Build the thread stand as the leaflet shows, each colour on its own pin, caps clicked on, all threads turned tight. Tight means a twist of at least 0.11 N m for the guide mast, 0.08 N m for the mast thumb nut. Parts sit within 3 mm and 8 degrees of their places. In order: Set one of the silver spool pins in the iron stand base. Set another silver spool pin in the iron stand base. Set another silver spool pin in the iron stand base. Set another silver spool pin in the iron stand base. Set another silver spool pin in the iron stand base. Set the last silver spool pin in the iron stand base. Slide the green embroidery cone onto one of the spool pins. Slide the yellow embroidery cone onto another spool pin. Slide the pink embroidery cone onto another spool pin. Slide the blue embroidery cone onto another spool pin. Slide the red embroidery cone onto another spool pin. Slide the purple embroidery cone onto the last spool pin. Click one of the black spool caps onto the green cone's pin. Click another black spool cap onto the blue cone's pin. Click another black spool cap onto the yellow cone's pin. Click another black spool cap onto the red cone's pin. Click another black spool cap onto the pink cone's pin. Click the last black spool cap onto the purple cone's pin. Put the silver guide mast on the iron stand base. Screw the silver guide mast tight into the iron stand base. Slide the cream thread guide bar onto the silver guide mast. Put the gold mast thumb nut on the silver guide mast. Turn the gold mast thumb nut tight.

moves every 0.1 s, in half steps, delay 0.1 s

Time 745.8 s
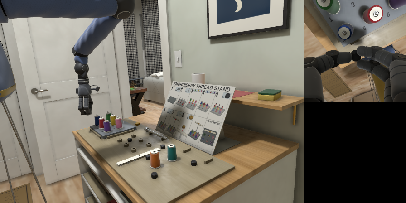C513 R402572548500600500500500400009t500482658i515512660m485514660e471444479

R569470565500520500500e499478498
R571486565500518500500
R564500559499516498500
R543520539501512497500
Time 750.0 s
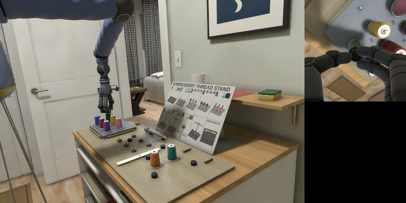C513 R425578563500600496480496402008t500482658i515512659m485514659e470446481

R496500501t500498500i500501500m500501500
Rt500497500i500503500m500503500
Rt500497500i500504500m500504500
Rt500492502i500512500m500509500
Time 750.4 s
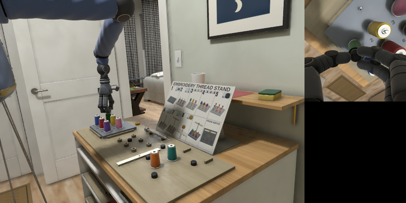C513 R425578564499600496481496402012t500480658i515513659m485515659e470446481

R497500499t500490500i500516500m500514500
Rt500494501i500513501m500510501
Ri500506501
hold
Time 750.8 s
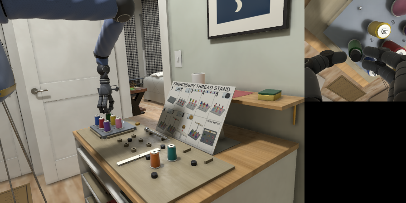C513 R425578563500600496481496402033t500471658i515527659m485527660e470446481

hold
R499474498500498500500
R503454490500494500500
R521454461500486500500
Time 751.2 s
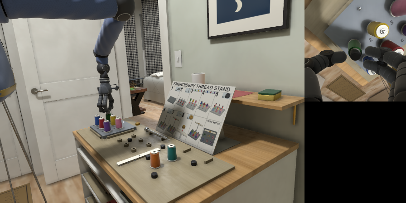C513 R425575563500600496482496402034t500471659i515528660m485528660e471445480

R539472431501480502500
R553488410501474502500
R554496403501472502500e539478403
R554502403501470502500e536478400
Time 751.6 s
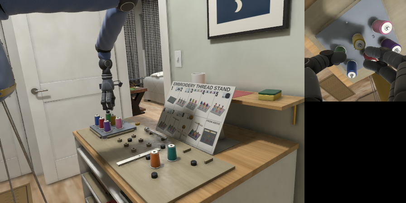C513 R434571548500600497497497400034t500471659i515528660m485528660e477439467

R553504406501470502500
R553510406500468500500
R553510406502468499500
R552516404503468501500
